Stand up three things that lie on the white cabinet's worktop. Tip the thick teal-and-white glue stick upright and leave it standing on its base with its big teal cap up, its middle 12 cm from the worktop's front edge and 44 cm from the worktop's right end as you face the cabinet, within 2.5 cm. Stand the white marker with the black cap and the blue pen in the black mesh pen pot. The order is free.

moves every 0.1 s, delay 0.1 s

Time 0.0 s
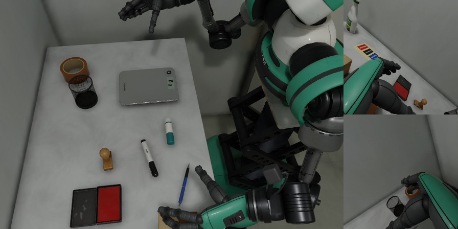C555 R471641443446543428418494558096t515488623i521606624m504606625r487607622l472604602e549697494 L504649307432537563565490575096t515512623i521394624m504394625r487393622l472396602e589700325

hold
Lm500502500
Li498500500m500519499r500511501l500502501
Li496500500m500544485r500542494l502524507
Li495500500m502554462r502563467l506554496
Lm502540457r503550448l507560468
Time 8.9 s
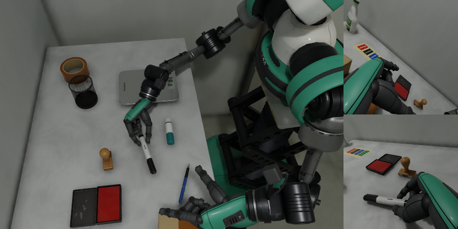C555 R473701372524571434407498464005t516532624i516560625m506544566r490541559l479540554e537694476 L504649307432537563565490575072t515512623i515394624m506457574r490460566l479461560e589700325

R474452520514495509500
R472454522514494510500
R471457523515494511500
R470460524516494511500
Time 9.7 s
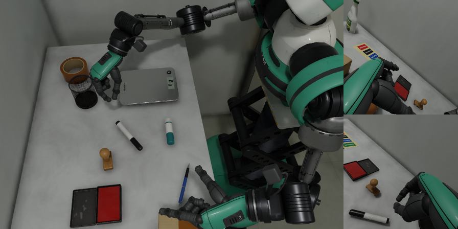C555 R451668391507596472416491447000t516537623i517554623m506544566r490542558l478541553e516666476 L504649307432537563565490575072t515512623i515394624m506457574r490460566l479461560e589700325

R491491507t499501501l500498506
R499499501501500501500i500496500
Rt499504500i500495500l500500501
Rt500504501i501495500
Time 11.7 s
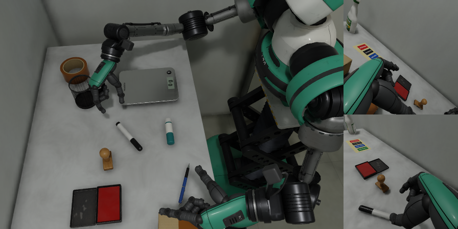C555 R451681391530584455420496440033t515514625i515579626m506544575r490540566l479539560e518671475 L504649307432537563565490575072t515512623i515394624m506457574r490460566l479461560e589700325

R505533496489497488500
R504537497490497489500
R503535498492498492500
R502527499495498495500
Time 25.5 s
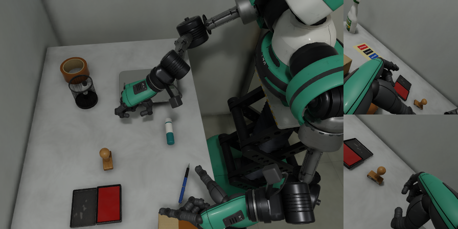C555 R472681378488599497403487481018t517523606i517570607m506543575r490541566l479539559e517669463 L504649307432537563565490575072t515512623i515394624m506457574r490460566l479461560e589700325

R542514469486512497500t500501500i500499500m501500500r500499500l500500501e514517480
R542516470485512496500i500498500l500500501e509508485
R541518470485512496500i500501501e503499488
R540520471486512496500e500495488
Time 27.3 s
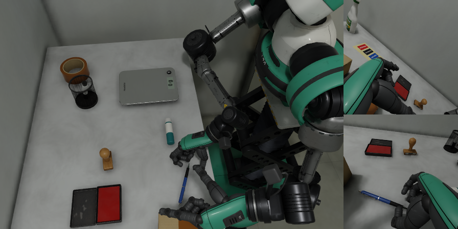C555 R510705348488588455403500525017t517524606i517569608m506543574r490540566l479539560e523672446 L504649307432537563565490575072t515512623i515394624m506457574r490460566l479461560e589700325

R500505500
R500506500500500499500
R500506500
R500506500
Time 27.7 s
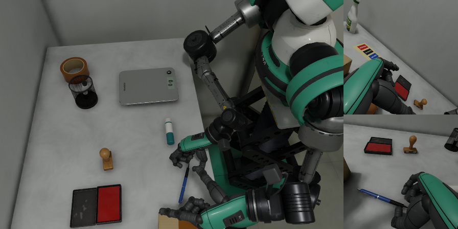C555 R510708348488588455403500525017t517524606i517569608m506543574r490540566l479539560e523673446 L504649307432537563565490575072t515512623i515394624m506457574r490460566l479461560e589700325

R500505500
R501506500
R500506501
R500506501
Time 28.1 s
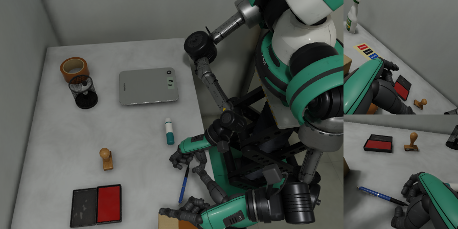C555 R510710348489588455403501525017t517524606i517569608m506543574r490540566l479539560e524674447 L504649307432537563565490575072t515512623i515394624m506457574r490460566l479461560e589700325

R500505500
R500505500
R500505500
R500500500t500501500
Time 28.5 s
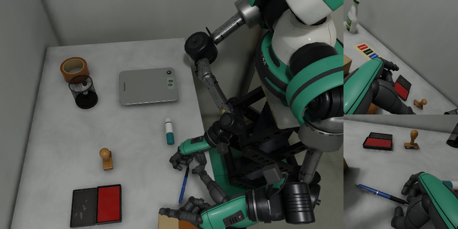C555 R510712348489588455403501525017t517524606i517569608m506543574r490540566l479539560e524675447 L504649307432537563565490575072t515512623i515394624m506457574r490460566l479461560e589700325

hold
hold
hold
hold
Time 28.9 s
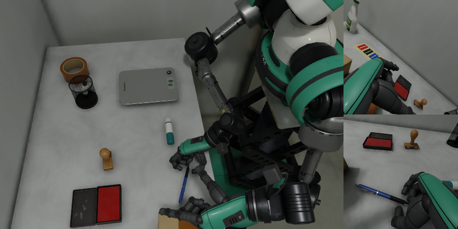C555 R510712348489588455403501525016t517525606i517569608m506543574r490540566l479539560e524675447 L504649307432537563565490575072t515512623i515394624m506457574r490460566l479461560e589700325

hold
Rt500502500i500497500
Rt500505500i500495500
hold
Ri500495500
R500501500i501495500
Rt501502500i501495500
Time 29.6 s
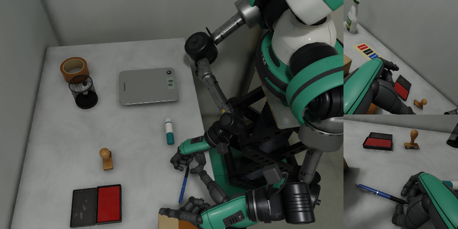C555 R510712348489588455403501525009t517530606i518564608m506543574r490540566l479539560e524675447 L504649307432537563565490575072t515512623i515394624m506457574r490460566l479461560e589700325

Ri501495500
Rt500503500i500495500
R500501499t499503500i500495500
Rt499504500i500495500
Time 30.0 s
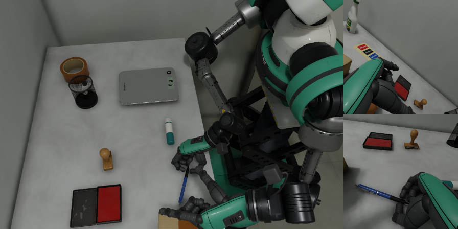C555 R510712348489588455403501525004t518532606i519558608m506543574r490540566l479539560e525675447 L504649307432537563565490575072t515512623i515394624m506457574r490460566l479461560e589700325

Ri501495500
Ri500499500
R500501500t500501499i500498498r500500499l500500499
Rt501503498i501496497m500500497r500500497l500500497
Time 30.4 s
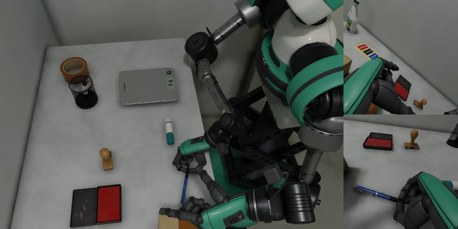C555 R510712348489588455403501525000t517535606i519555608m506543574r490540566l479539560e525675447 L504649307432537563565490575072t515512623i515394624m506457574r490460566l479461560e589700325

Rt501505497i501494496
Rm500500497r500500497l501500497
Rt500504498i501495498m500500497r500500497l501501497
Rt500502499i501497499m500500497r500500497
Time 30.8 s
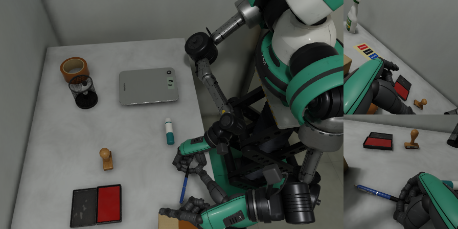C555 R510713348489588455403501525000t518535605i519554607m506543571r490540563l479539557e525675447 L504649307432537563565490575072t515512623i515394624m506457574r490460566l479461560e589700325

Rm500500497r500500497l500500498
R499498501i500497499m500500497r500501498l500500498
R496491504502498502500
R490481507504496505500m500501498r499501499l500501499
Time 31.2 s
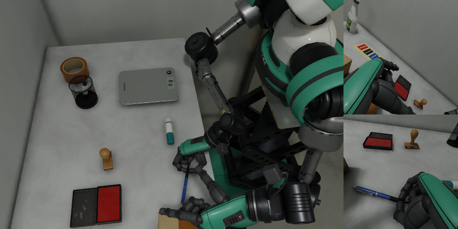C555 R510713348489588455403501525000t518535606i519554608m506543567r491541560l479540554e525675447 L504649307432537563565490575072t515512623i515394624m506457574r490460566l479461560e589700325

R482470514507493507500
R475465520510491509500
R471464523512489510500e480471521
R470466524512489511500e481469523
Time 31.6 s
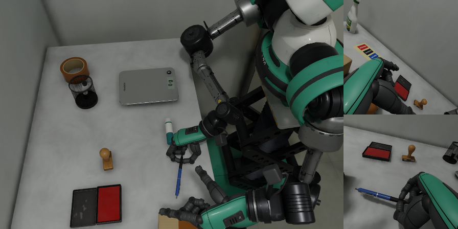C555 R503702353484591462402490516000t518535606i519554608m506544566r490541559l478541553e519669451 L504649307432537563565490575072t515512623i515394624m506457574r490460566l479461560e589700325

R469468525512489511500e483471526
R469471525512489510500e487473527
R468472525512489510500e489474528
R469473525511489511500t500503499e492474529
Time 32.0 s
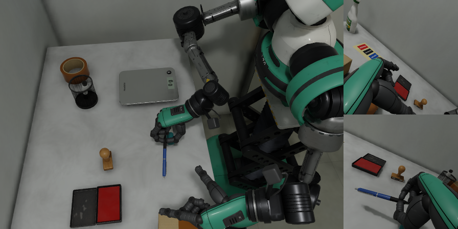C555 R490689364475594475404474497000t518535606i519554608m506544566r490541559l478541553e513657461 L504649307432537563565490575072t515512623i515394624m506457574r490460566l479461560e589701325

R470475525511489511500
R470475525512489511500i501496498r500501499
R470477525512489511500
R470478524512489511500m500500499
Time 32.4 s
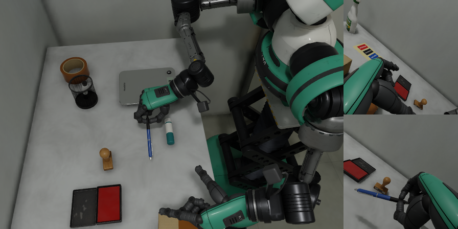C555 R476677376463592487412460474000t518535606i519554608m506544566r490542558l478541553e510645476 L504649307432537563565490575072t515512623i515394624m506457574r490460566l479461560e589700325

R471479523511489511500t501504498i501495497r500501499l500500499
R471480523511489511500t501505498m500501498r500501498
R472481523512489510500t501506497i501494496l500501499e504481525
R473482523512489510500i501493496l500501499e505482523
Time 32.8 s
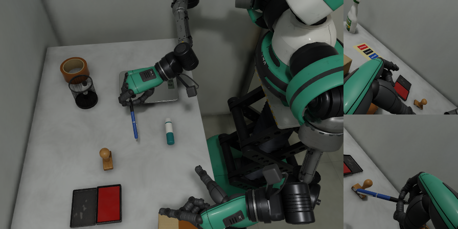C555 R465669384452587494423454456000t518535606i519554608m506545564r490543557l478541552e511640484 L504649307432537563565490575072t515512623i515394624m506457574r490460566l479461560e589700325

R473483522511489511500i500494497e507485524
R474484522511489511500i501494496m500500499
R475485522512489511500t500507497
R476487522512489511500i502492496
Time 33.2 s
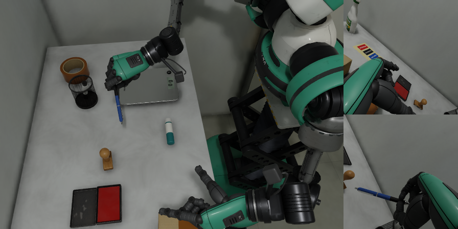C555 R453662394439579499438452437000t518535606i519554608m506545563r490543556l478542551e513633494 L504649307432537563565490575072t515512623i515394624m506457574r490460566l479461560e589700325

R475487521511489511500
R475489522511489510500
R477491522512489510500
R478491523512489511500
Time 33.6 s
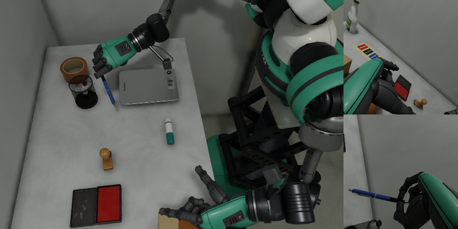C555 R443656402428569502456456421000t517535606i521553609m506545563r490543556l478542551e517630501 L504649307432537563565490575072t515512623i515394624m506457574r490460566l479461560e589700326

R478493523511488511500t501508496i499493495
R478494523511488510500
R478497523511489510500
R479498524512489511500t501507497i501494496
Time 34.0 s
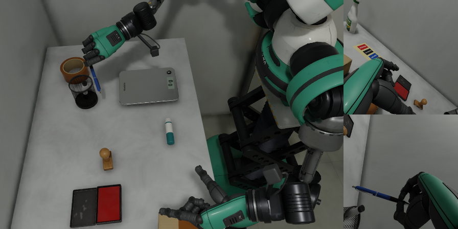C555 R433653412418557500476466409000t517535606i519553608m506545562r490543556l478542551e520627507 L504649307432537563565490575072t515512623i515394624m506457574r490460566l479461560e589700325

R480502524512489511500t501506498i501495497
R480503524511490510500t502504499i501497498m500500501
R484505520508492507500m500499502r500499501l501499501
R488504515506494505500t501504498
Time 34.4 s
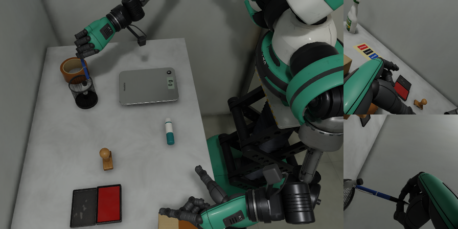C555 R423653422410543495496481402000t518535607i519554608m506545563r490543556l478542551e523622510 L504649307432537563565490575072t515512623i515394624m506457574r490460566l479461560e589700325

R494503508504496503500m500499502r500499502
hold
hold
hold
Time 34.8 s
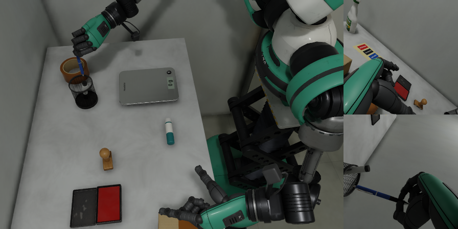C555 R421654425409540492502485401000t518535607i519554608m506544565r490542558l478541552e523621510 L504649307432537563565490575072t515512623i515394624m506457574r490460566l479461560e589700325

R500508498499501501500
R500517497498501502500
R500530497498500502500i500496497m500500501l500500501
R501536498497500503500
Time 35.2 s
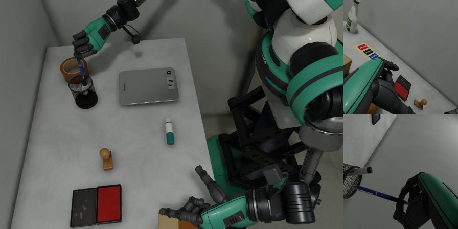C555 R421657424408539493501484401000t518535607i519554608m506544565r490542558l478541552e522626511 L504649307432537563565490575072t515512623i515394624m506457574r490460566l479461560e589700325

R502541500498500503500
R502539502498501503500
R502531501i501496498
R502524501499500501500
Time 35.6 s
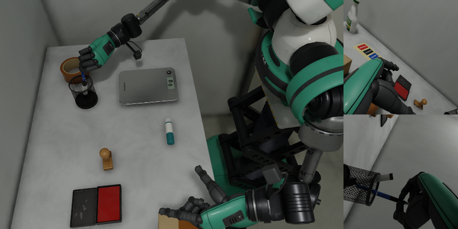C555 R421672424407535492501481402000t518535606i519554608m506544566r490542559l478541553e523646512 L503649307432537563565490575072t515512623i515394624m506457574r490460566l479461560e589700325

R501516500
R501513500499500501500
R501507500
hold
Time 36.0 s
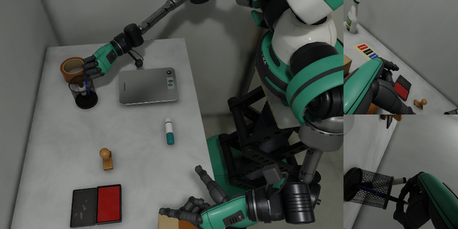C555 R421680425406534492501480402000t518535606i519554608m506544566r490542559l478541553e525655511 L504649307432537563565490575072t515512623i515394624m506457574r490460566l479461560e589700325

R500499500
hold
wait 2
R500499500t500502499i500498499 L499505508499502500500t500495501i500505501
R500498500t501500500i500499500 L497512518498504500500t500489502i500510502
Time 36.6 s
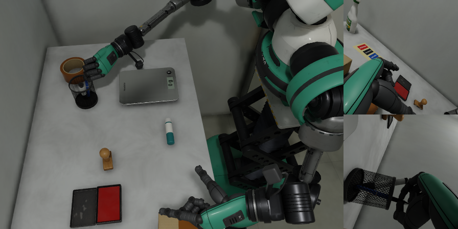C555 R421681425406534492501480402000t518535606i519554608m506544566r490542559l478541553e525656511 L504649307432537563565490575071t515512623i515395624m506457574r490460566l479461560e589700325

R501498500t500499500i500501500 L495518530496508499500t500489501i500512501
R501498500t500498500i500502500 L494522539495511499500t500488500i500513500
Rt500497501i500503500 L493524544494513499500t500490500i500511500
R500498500t500494501i499508500m500500502r500500502l500500502 L493525546494514499500t500489500i500505500
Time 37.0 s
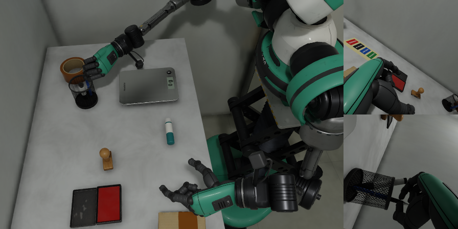C555 R421680425406534492501480402001t518534606i519555608m506544566r490542559l478541553e525656511 L502657320441542569574494567048t515497625i515411625m506457574r490460566l479461560e592703331

Rt499490500i499512499m500500505r500498503l500500503 L493524547493514498500t500495500i500505500
R501497500t498491498i498513499m500500506r500498504 L494524547493515498500t500496500i500505500
R504491501t499494499m500500505r500498503 L494525546493515499500t500501500i499500500
R507482501m500500503r500500502l500500502 L494526546493515499500t500491499i500509499m500500499r500500499l500500499
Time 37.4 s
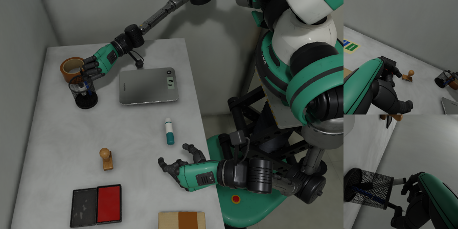C555 R422679425406534492501480402018t517524606i517569608m506544572r490540562l478541556e525656511 L499668340457550575586498551038t515490625i515418625m506457574r490460566l479461560e597705336

R511469501r500500502 L494527545493515498500t500499500i500501500m501500500r499500500l501500500
R516460502m500500501r500500502 L495528545493515498500t500494500i500507500m501500500r500500499
R523458505r500500502 L496530543493514499500t500502500i500497500m500500501r500500501e501502504
R528464507l501498502e513469520 L496532541493514499500e501503505
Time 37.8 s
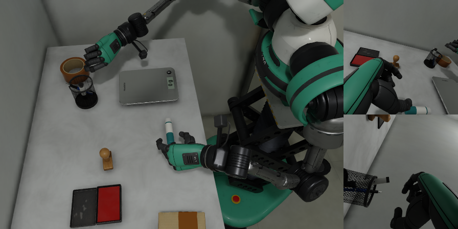C555 R427666425406533492501480402020t517522606i517571608m506544574r490540565l478541558e526647515 L497680359474559577595500532031t515485625i515423625m507457574r490460566l479461559e599706337

R525474508e513477517 L496535537494513499500i500496500
R518483506l501499501 L497535531494511499500
R510494503 L498531522496508499500
L499523513497505499500
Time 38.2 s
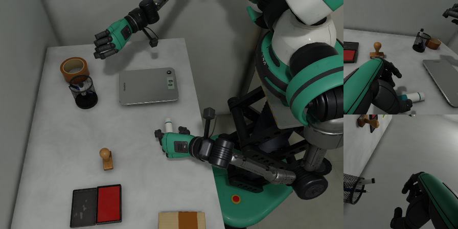C555 R437657428406534492501480402020t517522606i517571608m506544574r490540566l479539559e531638522 L497695373488566574599500515035t515488624i515419625m506457575r490460567l479461560e600707339

L500513506499503500500
hold
L500499500500500500500
hold
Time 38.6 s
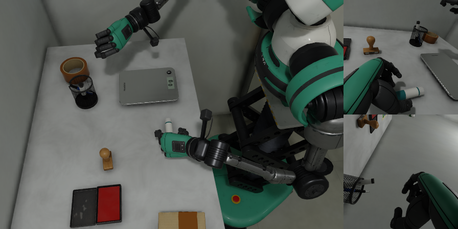C555 R437657428406534492501480402020t517522606i517571608m506544574r490540566l479539559e532638523 L497699376491567574599500511035t515488624i515419625m506457575r490460567l479461560e601707340

hold
L500500500t500496500i500503500
L500502499t500495500i500504500r500500499
L501505499t500483498i501516498m500500498r500500498l500500498
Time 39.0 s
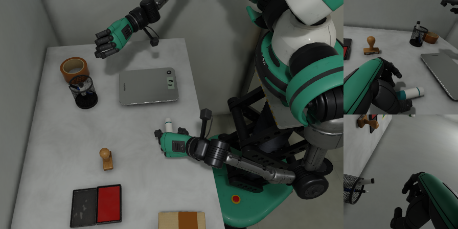C555 R437657428406534492501480402020t517522606i517571608m506544574r490540566l479539559e532638523 L496699376491567574599500511032t515486624i515420625m506457575r490460567l479461560e600707340

L501506499t500499500i500501500m500500499r500500499l499500500
L501506499t500502500i500498500m500500501
L500505499m500500501r500500501l500500501
L500505498
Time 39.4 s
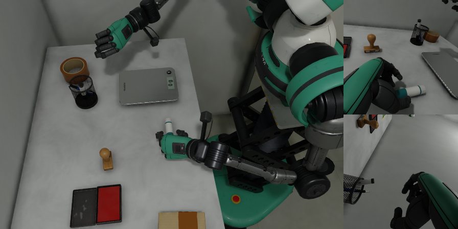C555 R437657428406534492502480402020t517522606i517571608m506544574r490540566l479539559e532638523 L497702375491567574599500511026t515481624i515424625m506457574r490460565l478461559e602706340

L501506499500499500500
L501506499
L500506500
L500506500
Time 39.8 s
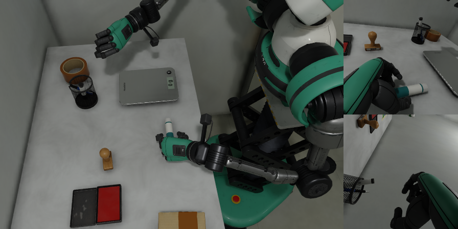C555 R437657428406534492502480402020t517522606i517571608m506544574r490540566l479539559e532638523 L497705375491567574599500512027t515482624i515423625m506457574r490460566l478461560e604706340

L500506500
L500505500
L500505500
L500506500
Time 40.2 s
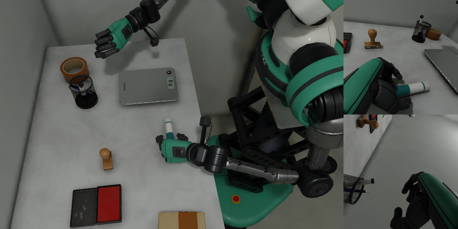C555 R437657428406534492502480402020t517522606i517571608m506544574r490540566l479539559e532638523 L497707375491567574599500512027t515482624i515423625m506457574r490460566l478461560e604706341

L500506500
L500506500
L500506500
L500506500
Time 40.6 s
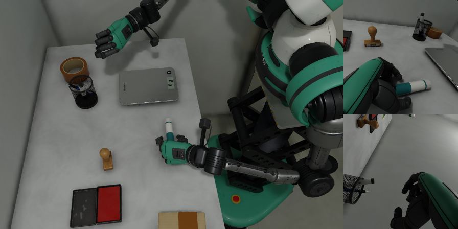C555 R437657428406534492501480402020t517522606i517571608m506544574r490540566l479539559e532638523 L497709375491567574599500512027t515482624i515423625m506457574r490460566l478461560e605706341

L501506500
L501506500
L500500500
hold
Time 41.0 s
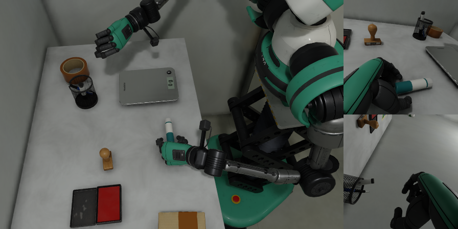C555 R437657428406534492502480402020t517522606i517571608m506544574r490540566l479539559e532638523 L497711375491567574599500512027t517482624i515423625m506457574r490460566l479461560e606706341

Lt498501501
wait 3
Lt498499500
Lt499495499i500504500
hold
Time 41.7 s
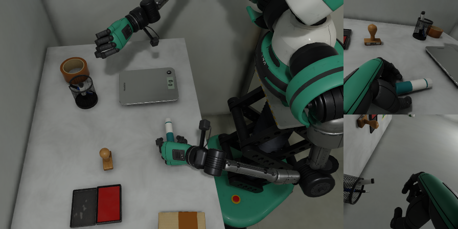C555 R437657428406534492502480402020t517522606i517571608m506544574r490540566l479539559e532638523 L497711375491567574599500512027t516482625i515423625m506457574r490460566l479461560e606706341

Lt499495500i500504501
Lt499496500i500504500
Li500505500
Lt499496500i500506500
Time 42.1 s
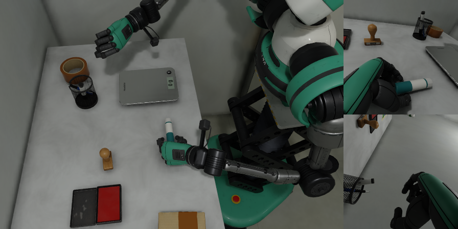C555 R437657428406534492501480402020t517522606i517571608m506544574r490540566l479539559e532638523 L497711375491567574599500512020t516477625i515428626m506457574r490460566l479461560e606706341

Lt499496500
Lt499495500i500505500
Lt499495500i500506500
Lt499495500i500506500
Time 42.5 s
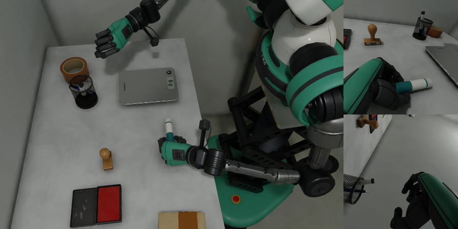C555 R437657428406534492501480402020t517522606i517571608m506544574r490540566l479539559e532638523 L497711375491567574599500512013t516473625i516434626m506457574r490460566l479461560e606706341

Lt499498499i500502499
Lt499490497i501509497m500500498r500499498l500500499
Lt500483494i502516494m500500497r500500497l501500497
Lt500485496i502513496m500500497r500500497
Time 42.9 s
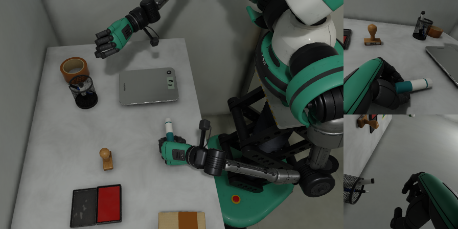C555 R437657428406534492501480402020t517522606i517571608m506544574r490540566l479539559e532638523 L497711375491567574599500512010t516472625i515437625m506456574r490460566l479461559e606706341

Li502514496m500500497r500500497l501499497
Lm500500497r500500497
Lm500500497r500500497l500500498
Lm500500497r500500497l500500498
Lt500490498i502510497m500500497l500500498
L500497500498501501500t500491498i502509498m500500497r500499497l500499498
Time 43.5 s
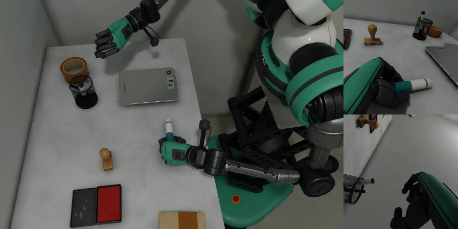C555 R437657428406534492501480402020t517522606i517571608m506544574r490540566l479539559e532638523 L497711375491567574599500512009t516471624i515437625m507456568r490460560l479460554e606706341

L499494501495503502500m500500497l500499498
L497489502491505504500i501509497m500500497l500499498
L496486502488507506500m500499498r499499499
L495484503485508507500
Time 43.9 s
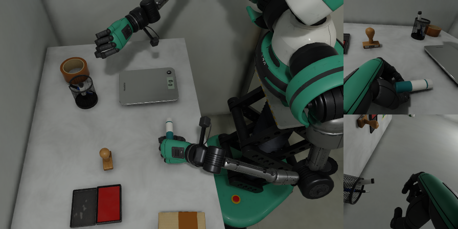C555 R437657428406534492501480402020t517522606i517571608m506544574r490540566l479539559e532638523 L496708375492573568600505507009t516471624i516437625m507456564r490459557l478459552e602706338

L496484504484509507500
L496484505484509507500r500498499
L497485506484508507500
L497486507484508507500
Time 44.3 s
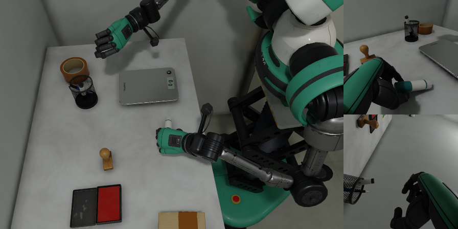C555 R437657428406534492501480402020t517522606i517571608m506544574r490540566l479539559e532638523 L494702376491586551599514492010t515471624i515437625m507455563r490457556l478459551e594704331

L498487507484509507500
L498487508484509507500
L498488509484509507500
L499489510484509507500
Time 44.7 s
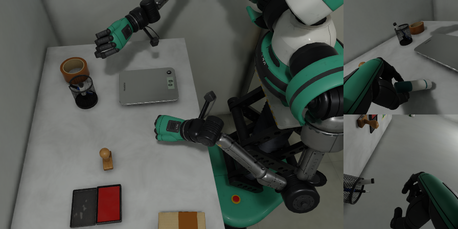C555 R437657428406534492501480402020t517522606i517571608m506544574r490540566l479539559e532638523 L493698378488593534596520478010t515471624i515437625m507455563r490457556l478459551e588702328

L500490510484509507500
L501490510484509508500
L501491511484509508500
L502492512484509507500
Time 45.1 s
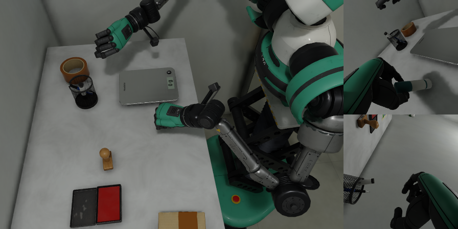C555 R437657428406534492501480402020t517522606i517571608m506544574r490540566l479539559e532638523 L492694381481597513589522461010t516471624i515437625m507455563r490457556l478459551e580699325

L502493512484509507500
L502494512484509507500
L503495512484508507500
L504496512484508507500
